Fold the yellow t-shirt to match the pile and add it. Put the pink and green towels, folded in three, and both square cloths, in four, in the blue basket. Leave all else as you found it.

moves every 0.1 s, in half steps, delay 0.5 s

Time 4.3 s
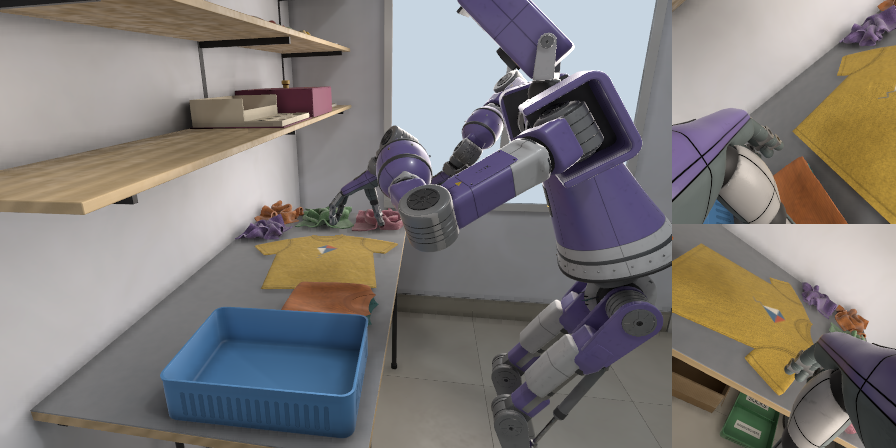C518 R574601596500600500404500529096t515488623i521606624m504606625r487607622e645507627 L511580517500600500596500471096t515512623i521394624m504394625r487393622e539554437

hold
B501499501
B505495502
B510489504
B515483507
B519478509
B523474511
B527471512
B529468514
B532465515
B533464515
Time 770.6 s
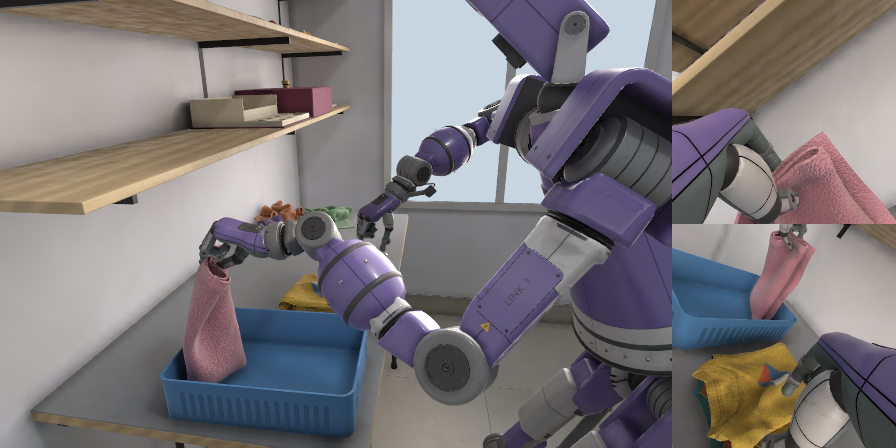C518 R519596508488599494410486459028t515517624i515577625m506544574r490540566e609524552 L439573435430570512569571489000t516463623i516444624m507455563r490457556e537585375

L527526497499500496500
L529526496499500496500
L529526496498500495500
L527528495498500493500
L527530495498500493500
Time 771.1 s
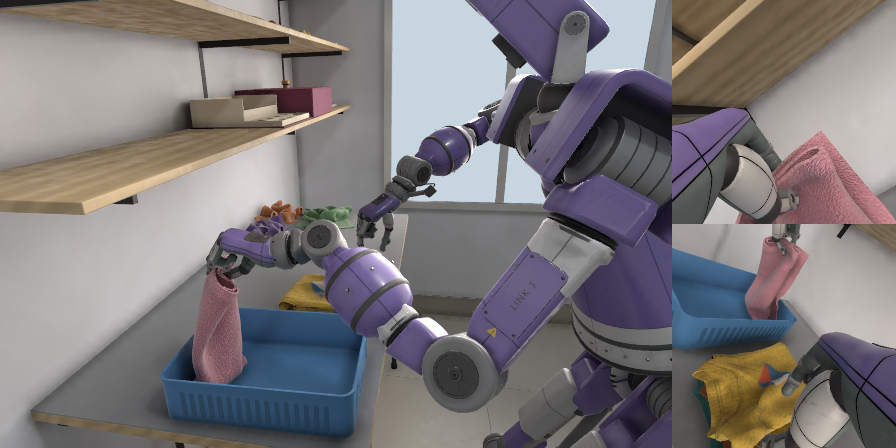C518 R519596508488599494410486459028t515517624i515577625m506544574r490540566e609524552 L443578434432573511572569488000t516463624i516444624m507455563r490457556e541588374

L530532494498500493500
L532532494500500494500
L532530494500500494500
L531532496498500493500
L531532496498500493500
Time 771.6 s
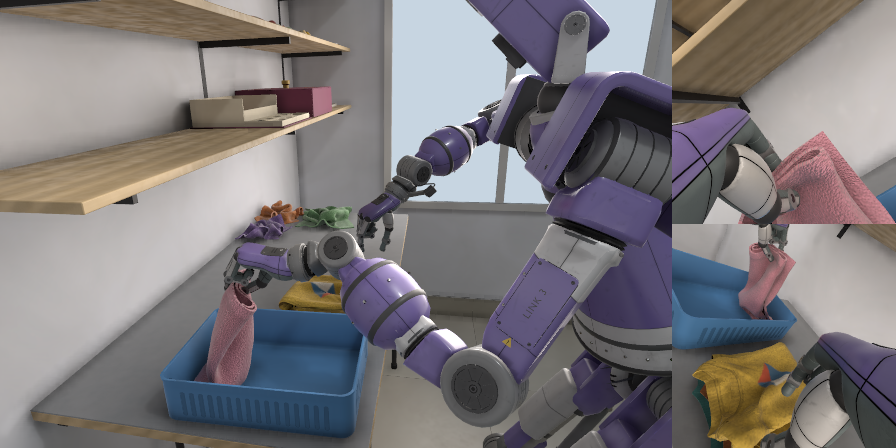C518 R519596508488599494410486459028t515517624i515577625m506544574r490540566e609524552 L451586433436576510575565487000t516463624i516444624m507455563r490457556e546591371

L532532494498500493500
L534532493499500491500
L534532493499500491500
L534532495499500491500
L534532495498500493500
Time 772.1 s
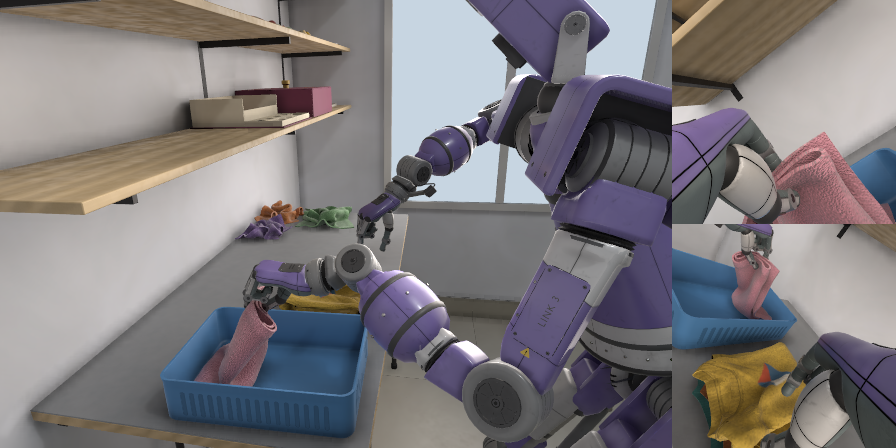C518 R519596508488599494410486459028t515517624i515577625m506544574r490540566e609524552 L459595432441580510579560487000t516463624i516444624m507455563r490457556e553593368

L534532495498500493500
L534532493498500493500
L536532494499500491500e532508494
L534530495499500491500
L531528496499500491500
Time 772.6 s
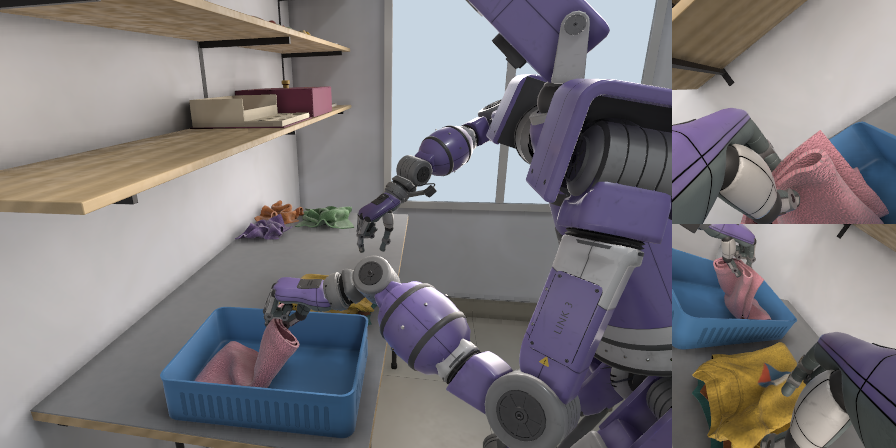C518 R519596508488599494410486459028t515517624i515577625m506544574r490540566e609524552 L469603430447584509583554486000t516464624i516445624m507455563r490457556e560595365

L527524495498500493500
L525520496498500495500
L525520496498500495500
L523518495499500496500t501482493
L520516497499500496500
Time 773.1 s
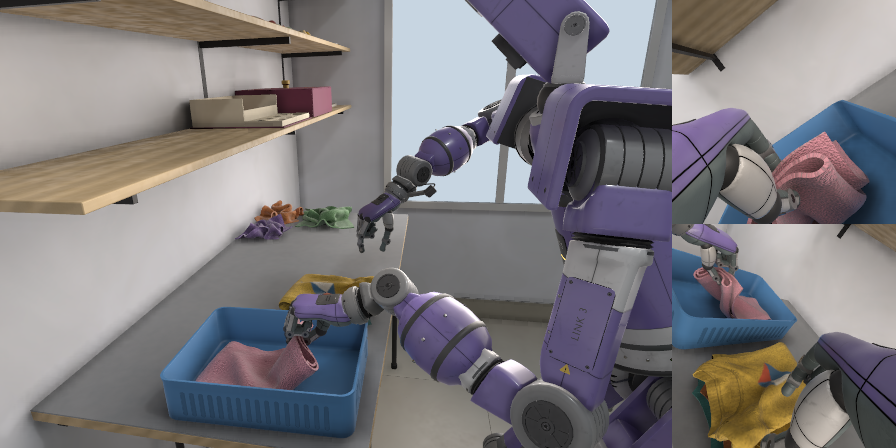C518 R519596508488599494410486459028t515517624i515577625m506544574r490540566e609524552 L478612429453588508587547486000t516464624i516445624m507455563r490457556e568597363

L518512498499500496500
L516512497499500496500
L511510498499500496500
L507504498
hold
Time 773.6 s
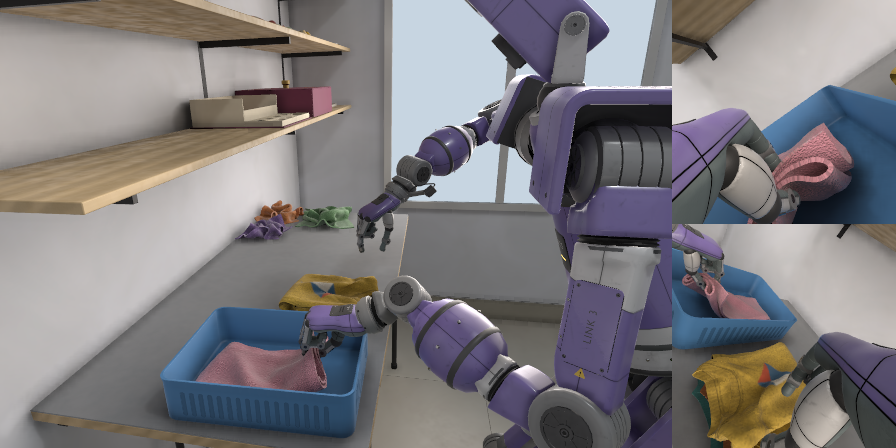C518 R519596508488599494410486459028t515517624i515577625m506544574r490540566e609524552 L484617428457590507589544485000t516464624i516445624m507455563r490457556e572597361

L500500500
hold
hold
hold
hold
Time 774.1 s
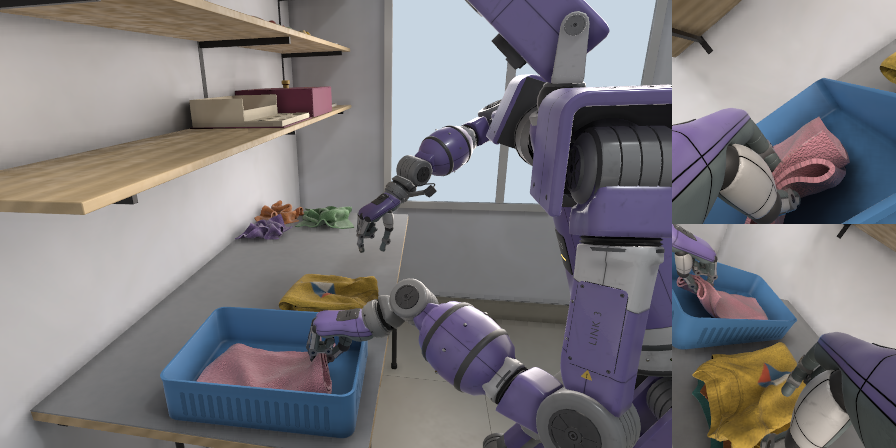C518 R519596508488599494410486459028t515517624i515577625m506544574r490540566e609524552 L487619427460591507590541485000t516464624i516445624m507455563r490457556e574597360

hold
L504502499499500497500
L509504499
L511506500499500496500
L511506498
L511506498499500496500
L511506498t501483494
L507502498499500497500t501484494i502513495
L504500499499500497500t501485495
Lt500489496i501508497m500500502r500500502
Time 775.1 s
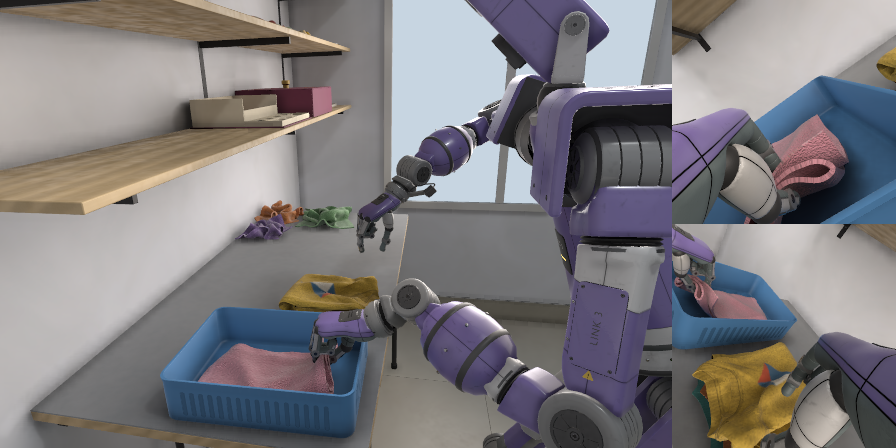C518 R519596508488599494410486459028t515517624i515577625m506544574r490540566e609524552 L489620427462592506591539485000t516464624i516445624m507455563r490457556e574597360

L502498501501500498500t500498499i500499500m500500504r500502506
L500498500501500498500t500508500i499490501m500502508r500503507
L500498500499500497500t499504500i499493501m500501509r500501506
L500498500499500497500t500510501i499489501r500500505
L502498501t499504501i499496501m500500502r500500503
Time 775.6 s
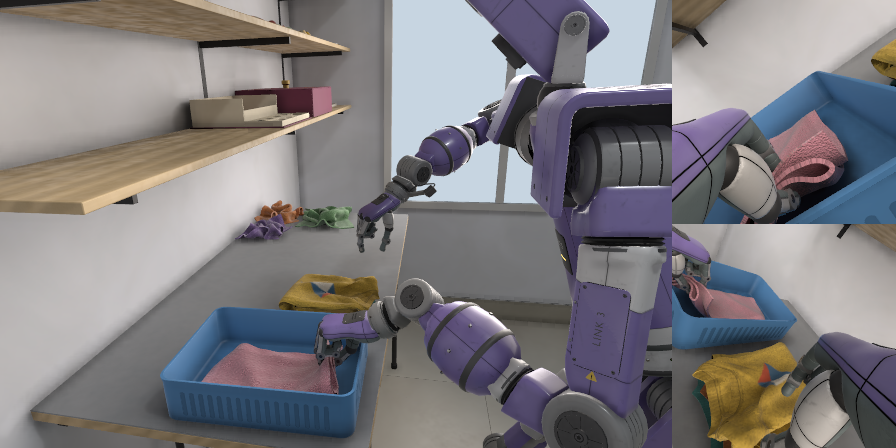C518 R519596508488599494410486459028t515517624i515577625m506544574r490540566e609524552 L491621427464593506592536485000t516464624i516445624m507455563r490457556e575597359

L507492498t500507500i500493500m499500502
L511486498t500501500i500499500
L513480498501500503500t500504500i500496500
L513478498t500502500i500498500
L511476498499500502500t500503500i500497500
